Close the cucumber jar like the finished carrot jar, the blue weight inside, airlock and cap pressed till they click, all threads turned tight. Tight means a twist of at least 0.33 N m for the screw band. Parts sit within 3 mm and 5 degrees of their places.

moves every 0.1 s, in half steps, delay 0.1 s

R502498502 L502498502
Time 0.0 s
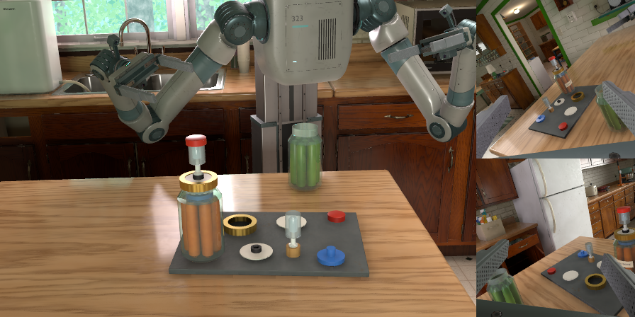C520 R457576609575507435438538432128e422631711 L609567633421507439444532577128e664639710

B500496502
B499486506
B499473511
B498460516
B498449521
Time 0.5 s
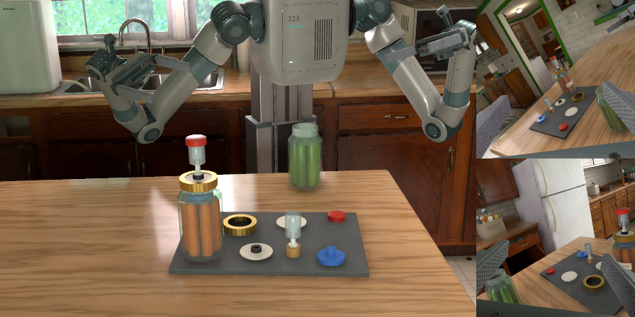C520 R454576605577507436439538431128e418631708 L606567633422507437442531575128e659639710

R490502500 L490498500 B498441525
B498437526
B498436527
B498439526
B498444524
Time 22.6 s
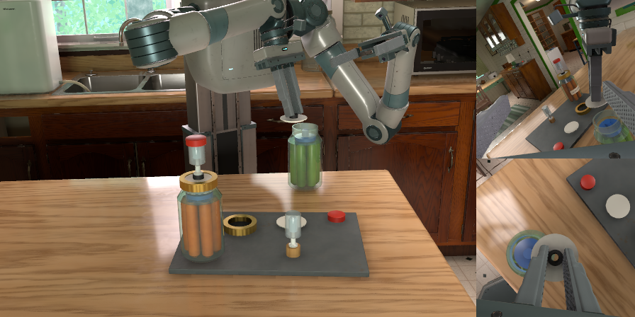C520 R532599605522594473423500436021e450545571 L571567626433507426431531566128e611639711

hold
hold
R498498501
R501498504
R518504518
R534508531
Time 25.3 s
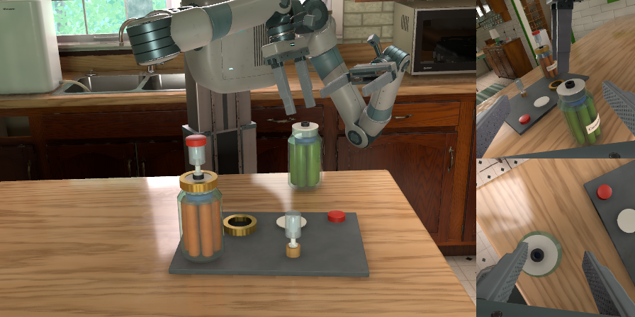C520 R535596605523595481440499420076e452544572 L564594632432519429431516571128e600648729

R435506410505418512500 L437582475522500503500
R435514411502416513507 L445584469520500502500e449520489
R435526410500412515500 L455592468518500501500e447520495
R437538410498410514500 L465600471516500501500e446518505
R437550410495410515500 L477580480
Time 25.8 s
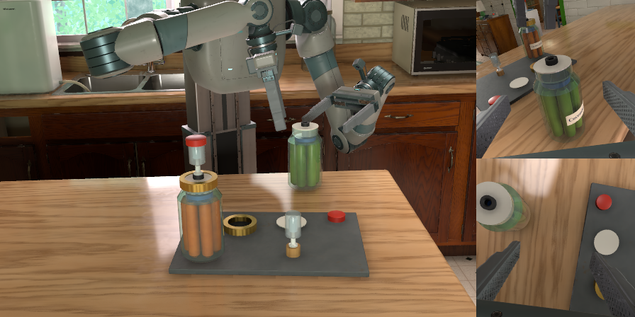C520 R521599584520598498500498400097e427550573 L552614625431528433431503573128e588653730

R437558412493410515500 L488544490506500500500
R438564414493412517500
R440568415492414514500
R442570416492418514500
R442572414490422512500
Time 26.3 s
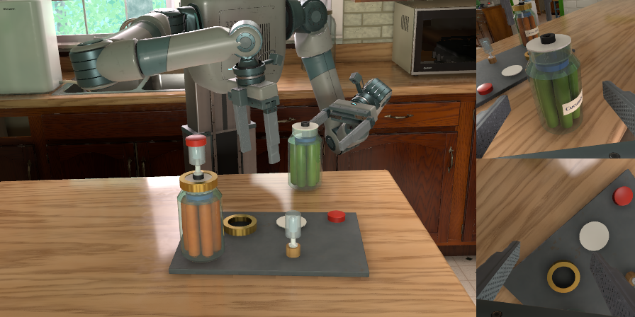C520 R507613564508600504562499422097e419556574 L550622623431531435431500573128e583655732

R442572414491430510500 L499498504
R446572417491442508500
R458554437492460506500
R477530466
hold
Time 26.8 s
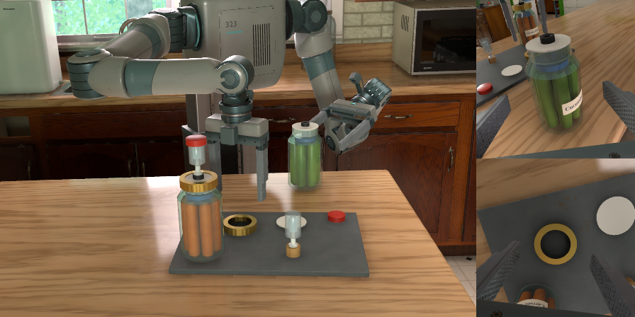C520 R495628546500600501590501457097e416562576 L549622623431531435431500573128e583655732

R501498502
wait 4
R501498502
hold
hold
R501498502
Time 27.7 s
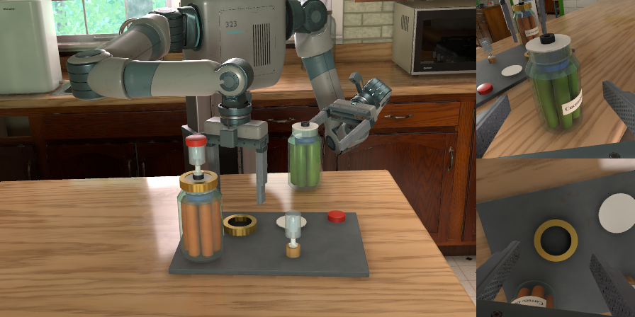C520 R495629546500600500591500458097e416562576 L549622623431531435431500573128e583655732

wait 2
R501524504e504506499
R500550506
R500568508 L501498502
R501566504501500498500
R501554504
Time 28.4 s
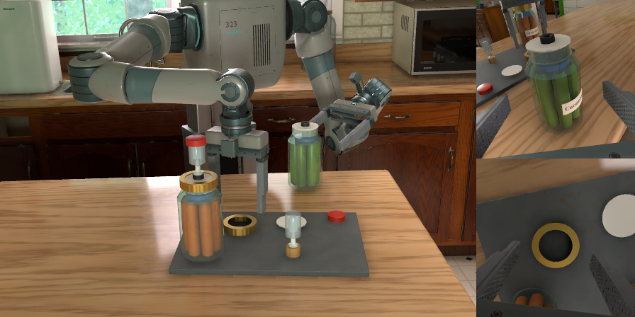C520 R496636546500600500591500458097e416565576 L549622623431531435431500573128e583655732

R499540504
R501528502
R499522502
hold
hold
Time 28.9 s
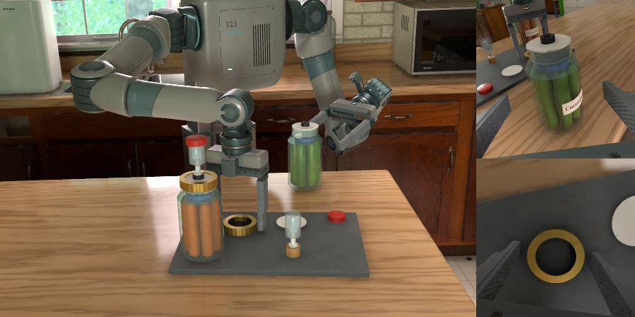C520 R496645547500600500591500458097e416570577 L550622623431531435431500573128e584655732

R501498502
hold
hold
R501498502500500500468 L484512489
R501490502500498500500 L470524476
R502454507500494500500 L457532464
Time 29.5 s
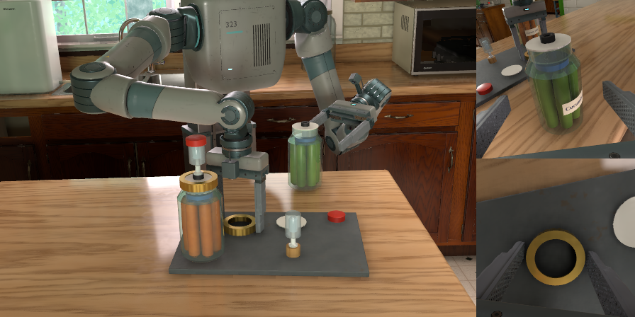C520 R496646547500600500591500458075e416570577 L548623622431531435431500573128e583655732

R508414515498488499500 L454530459
R521396535498468499500 L454526457
R535400557500448500500 L456524460
R548410575501432502500 L460520465e461506471
R554414583501424502500 L466518469
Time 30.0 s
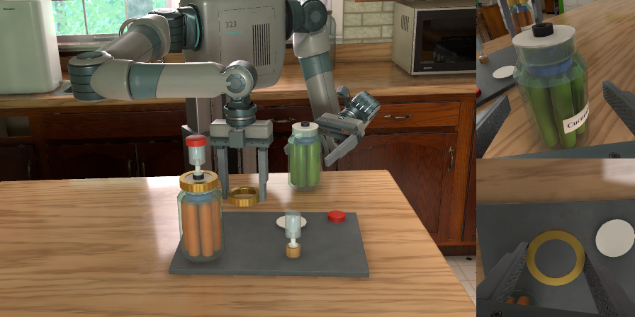C520 R500629553501600500598499479074e417563576 L538630612431531435431500573128e575657727

R555416588502420501500 L474512475
R555416588500420500500 L479510481
R555416588500420500500
R556416590500418500500e564454490 L494500498500500500480e498500493
R556416590502418501500e567452491 Le499500498
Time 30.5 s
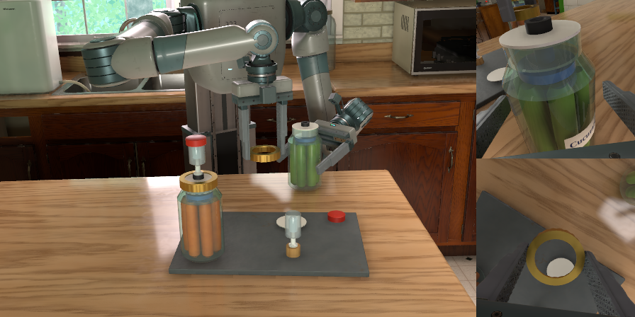C520 R512611571500600499592500539074e426555573 L533633607431531435431500573128e569657723

R557416588502418501500e575452493 L501498502500500500474
R557418588502420501500e578450496
R558426591500420500500e575432502 L499498502500500500485
R560454598500422500500e580446503
R562488600500426500500e591476504
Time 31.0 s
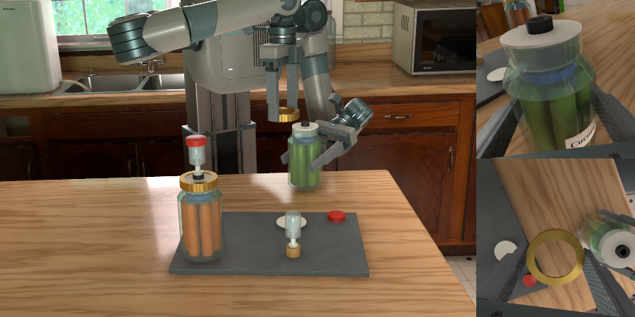C520 R525593591500600500552500586074e442543572 L533633607431531435431500573089e569658722

R560532598502436501500e589512504
R553558587502450501500e580534503
R535552558501470498500
hold
R502506509501498498500
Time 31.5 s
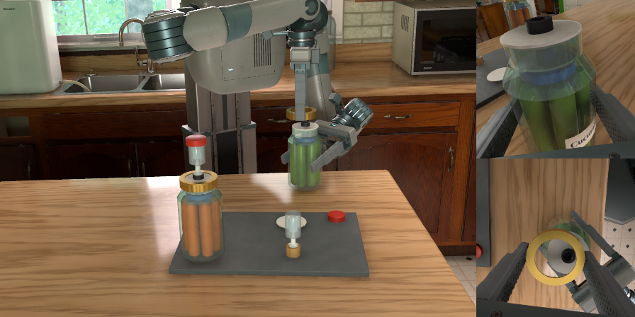C520 R536600608500600500514500599074e460542573 L533633607431531435431500573089e569658722

hold
R499498502
R501498504
R508506515
R513514527
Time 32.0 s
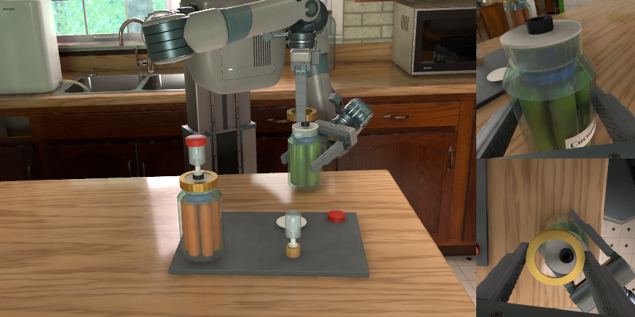C520 R536601609500600500514500599074e460543573 L533633607431531435431500573089e569658722

R515520527
R509518519
R503518511
R500518506
R499518502
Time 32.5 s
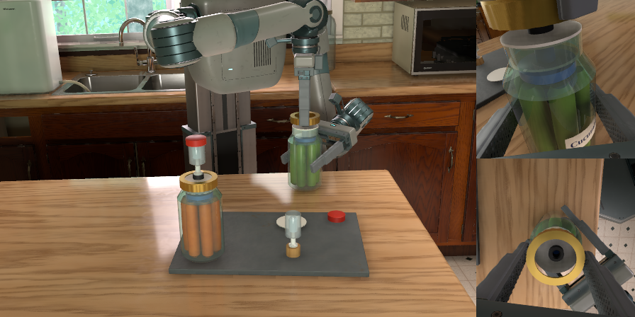C520 R539605613500600500514500599074e464546573 L533633607431531435431500573089e569658722

R499518502
R499518502
R499516502500504500500
R499510502500524500500
R499504502500552500500
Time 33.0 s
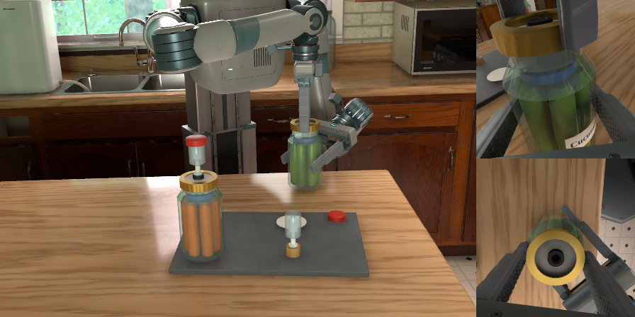C520 R539609613500600500515500599075e464549573 L533633607431531435431500573089e569658722

R499502502500582500500
R499502502500604500500
R499502502500616500500e496494499
R499502502500622500500
R499502502500622500500
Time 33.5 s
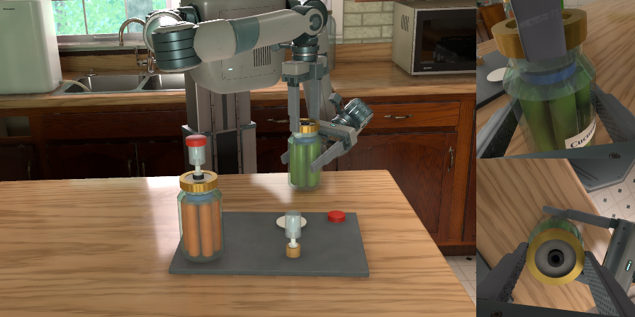C520 R539609613500600500574500567074e464548573 L533633607431531435431500573089e569658722

R500502500500622500500
R498502499500622500500e499492502
R498502499500622500500 Le501504496
R498502499500622500500
R498502499500622500500
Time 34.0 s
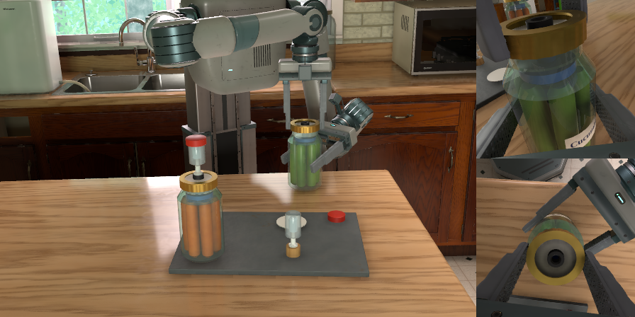C520 R539610613500600500598500481074e464546573 L533633607431531435431500573089e569658722

R498502501500624500500
R498502501500624500500
R498502501500622500500
R498502501500622500500
R498502501500622500500
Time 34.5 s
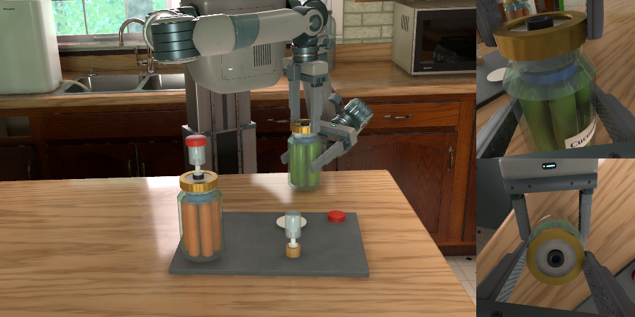C520 R539610613500600500543500410074e464544573 L533633607431531435431500573089e568658722

R498502501500622500500e498492499
R498502501500622500500
R498502501500622500500
R498502501500622500500e501488502
R498502501500622500500
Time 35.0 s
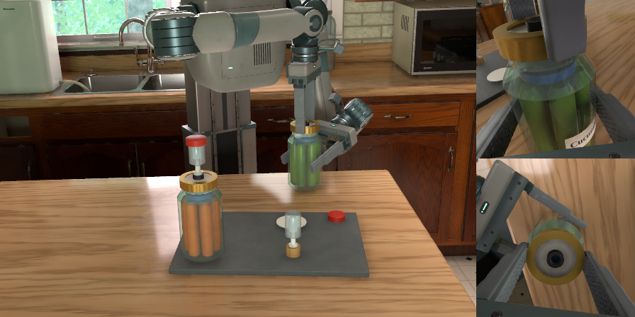C520 R539610613500600500454500411074e464542573 L533633607431531435431500573089e568657723

R498502501500622500500
R497502503500622500500
R497502503500622500500
R497502503500618500500
R497500503500604500500e501488502
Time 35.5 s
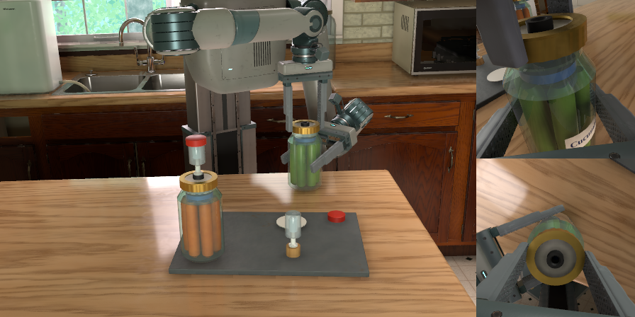C520 R539610613500600500401500484074e464540574 L533633607431531435431500573089e568658722

R499500504500586500500
R499500504500554500500
hold
L499498502
hold
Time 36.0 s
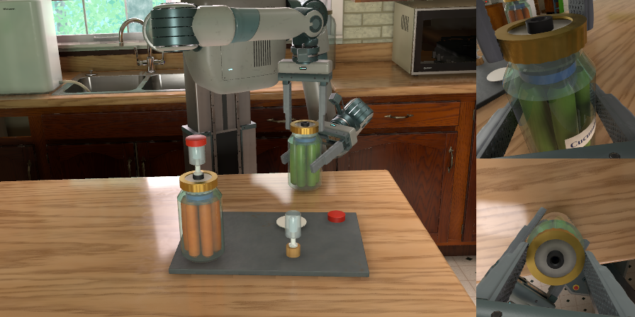C520 R539610613500600500405500532074e464537574 L533633607431531435431500573089e569658722

hold
R499500502500500500520
hold
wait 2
R498498501500486500500
R499498502500462500500
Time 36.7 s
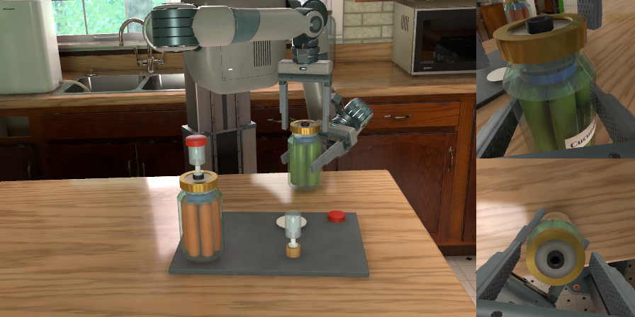C520 R539611613500600500405500532094e464538574 L533633607431531435431500573089e569658722

R499498504500430500500
R499498504500402500500
R499498504500386500500
R499500502500378500500
R499500502500376500500e497512497
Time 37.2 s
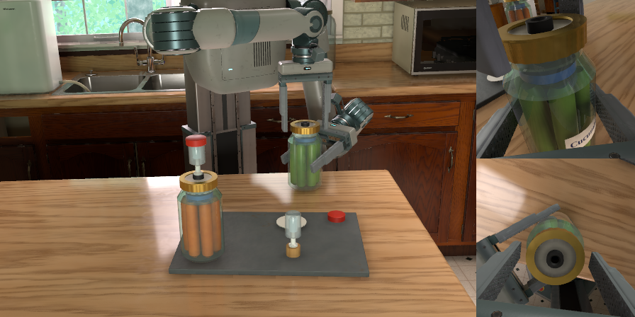C520 R539611613500600500402500479095e464540574 L533633607431531435431500573089e569658722

R499498502500376500500
R499498502500376500500
R499498502500376500500
R499498502500376500500
R498498501500376500500e498508499
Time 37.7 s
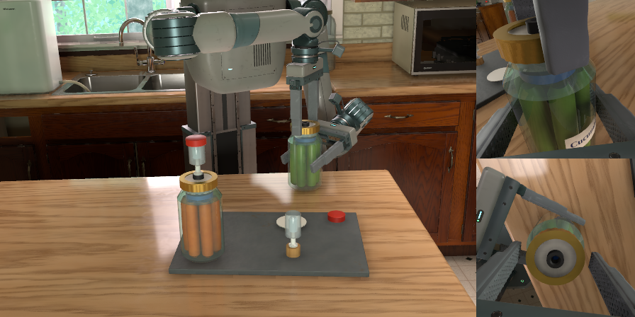C520 R539611613500600500460500408095e464542573 L533633607431531435431500573089e569658722

R498498501500376500500
R499498502500374500500
R499498504500374500500
R499498504500376500500
R499498504500376500500e502506501
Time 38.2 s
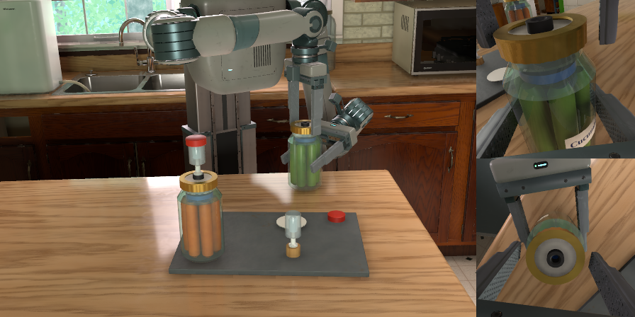C520 R539611613500600500552500415095e464544573 L533633607431531435431500573089e569658722

R499500502500376500500
R499498502500384500500
R499498502500400500500
R499498502500430500500
R499500502500462500500
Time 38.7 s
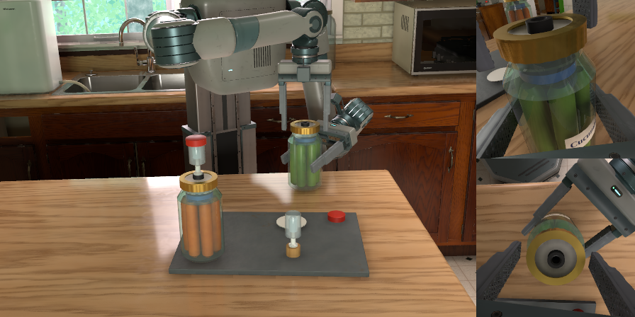C520 R539611613500600500599500488094e464546573 L533633607431531435431500573089e569658722

R499498502500486500471
hold
hold
hold
R498498501500514500500
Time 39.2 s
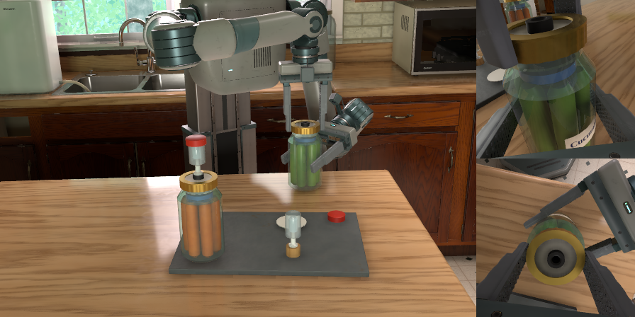C520 R539611613500600500600500505075e464547573 L533633607431531435431500573089e569658722

R497498503500538500500
R498498501500570500500
R498498501500598500500
R498498501500616500500e498488499
R498498501500624500500
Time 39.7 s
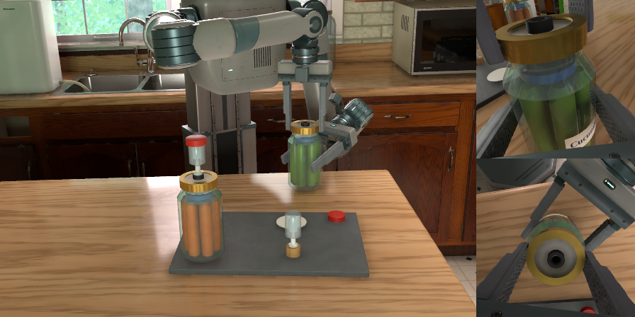C520 R539611613500600500592500461075e464547573 L533633607431531435431500573089e569658722

R498498501500626500500
R499498504500626500500
R499498502500626500500
R499498502500626500500e503486503
R498498501500626500500
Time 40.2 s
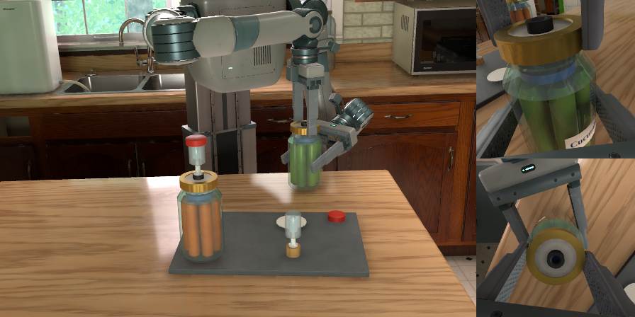C520 R539611613500600500521500402075e464545573 L533633607431531435431500573089e568657723

R498498501500626500500
R498498501500626500500
R498498501500626500500
R499498502500626500500
R499498502500626500500e500488500
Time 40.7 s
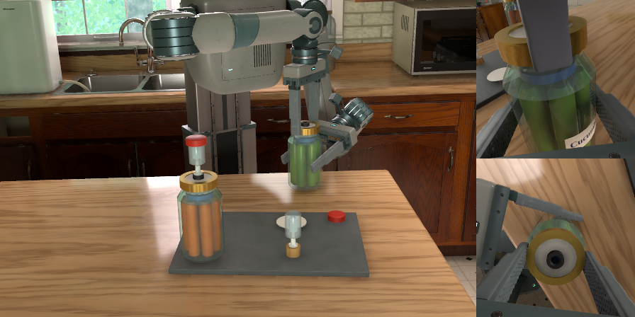C520 R539611613500600500432500427075e464542573 L533633607431531435431500573089e569658722

R499498502500618500500
R498496501500600500500
R498496501500584500500
R498496501500574500500
R498496501500570500500
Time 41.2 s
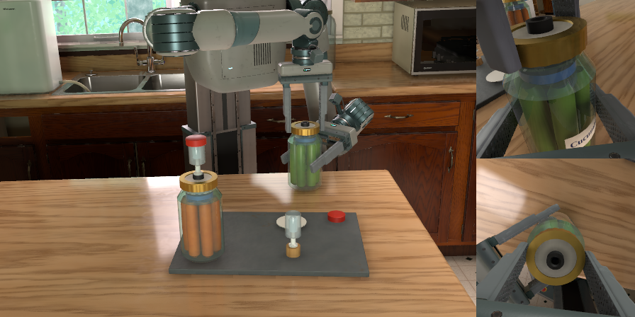C520 R539611613500600500400500496075e464540573 L533633607430531436433500574089e569657722

R499496502500562500500
R498498501500550500500
hold
R499498504
hold
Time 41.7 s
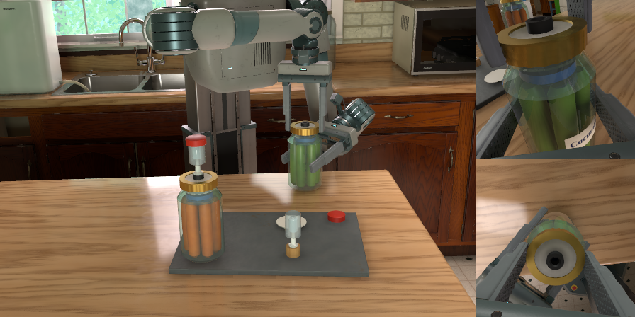C520 R539611613500600500404500529075e464539573 L533633607429531437433500575089e570657722

hold
hold
hold
R497498503
hold
hold
R497498503500506500520
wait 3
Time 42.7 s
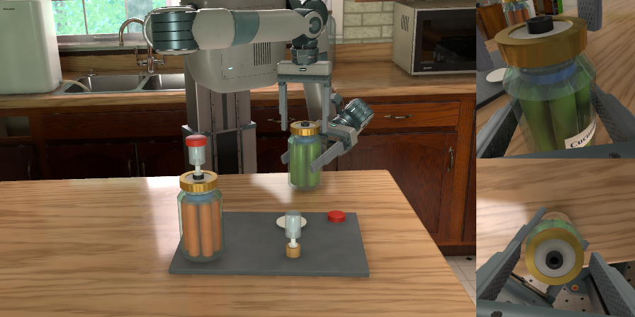C520 R538611613500600500405500531094e464539573 L533633607430531435432500573089e569657723

R500474500e499478504
R498430499
R493410475496494501489
R484430435491482502500
R475470394487470502478
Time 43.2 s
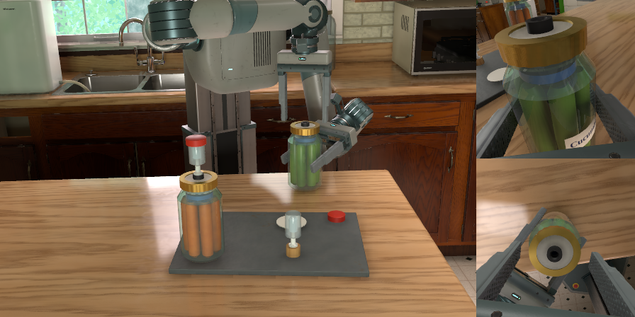C520 R538602612500600499405500531094e463533574 L533633607431530435431500573089e568658722

R472498372487466502500
R469510365485464502469
R469512365483464501500
R469512365481462501495
R471512366482462499500
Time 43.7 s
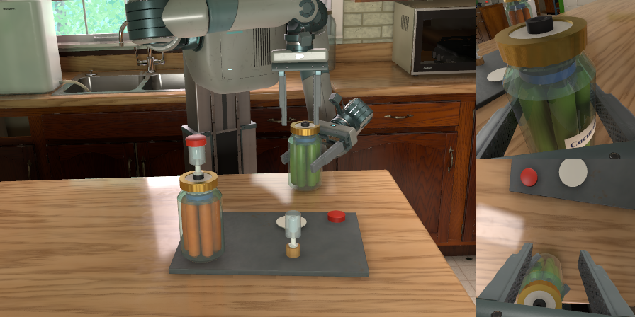C520 R533600585500599490400501506063e450534573 L533633607431531435431500573089e569658722

R471514366482462499500e444516498
R473514367482464497500e448518499
R473512367482464497500e452518500
R473512367482464497500e454522501
R475516367483462495497e456524501
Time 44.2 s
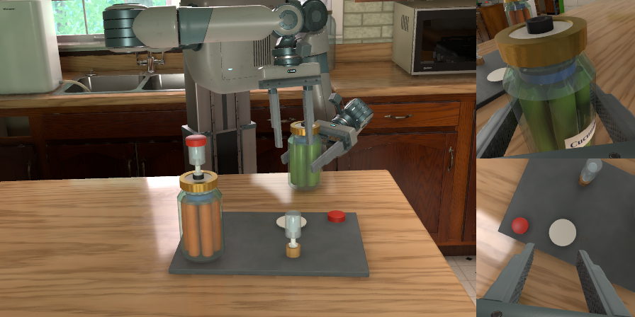C520 R527603555506597478402501478058e438537572 L533633607431531435431500573089e569658722

R477522370483464495500
R477534376485468495500
R479552383487474496500
R482552409491480495500
R490534449
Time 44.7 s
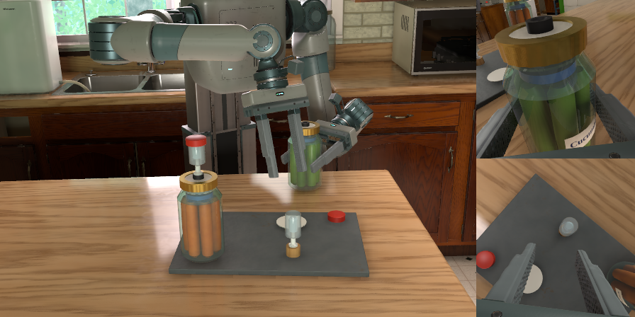C520 R521610526515594471411500454055e430544573 L533633607431531435431500573089e569658723

hold
hold
hold
R501498502
R502502501
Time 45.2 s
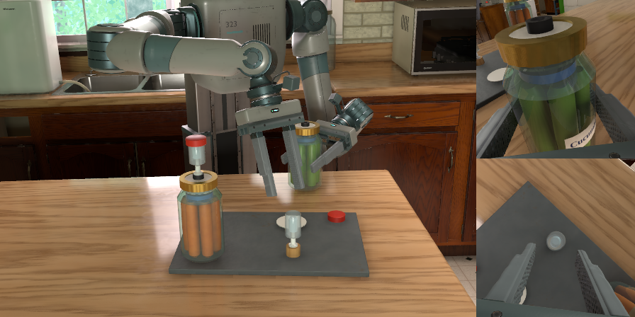C520 R520614520518594470414500449055e429547573 L533633607431530435431500573089e569658723

R506526493
R510554486
R514574481498500501500
R516574480
R513562483
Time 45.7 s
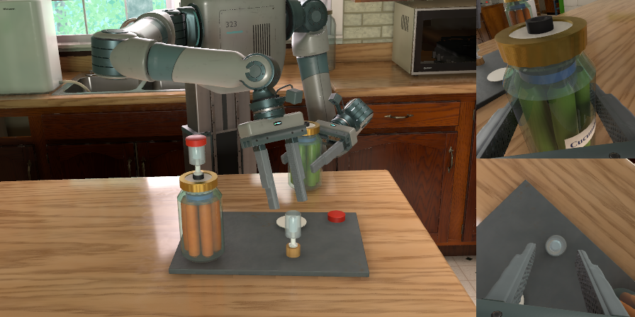C520 R521622517518594470414500450055e431552572 L533633607431530435431500573089e569658723

R510548486
R505534489
R504524493
R501512496
hold
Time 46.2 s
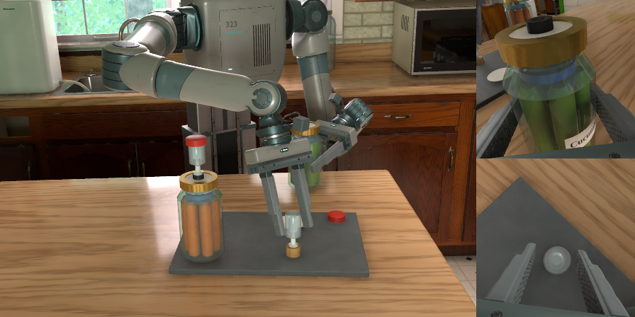C520 R524634513518593469414499450055e436558572 L533633607431530435431500573089e568658723

hold
R501498504
hold
R499498504500500500466
hold
R499498502
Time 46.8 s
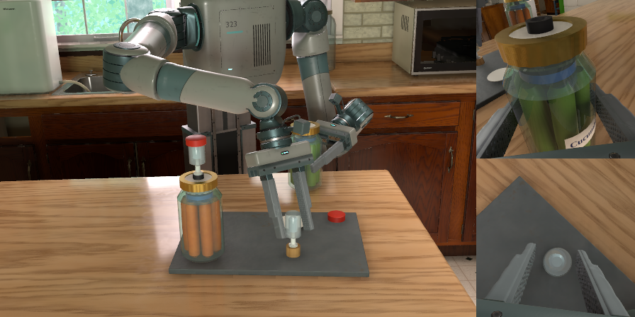C520 R524634513518593469414499450050e436558572 L533633607431530435431500573089e568658723

hold
R501494502
R501472502
R501444504e502470499
R500416515e494454498 Le501500496
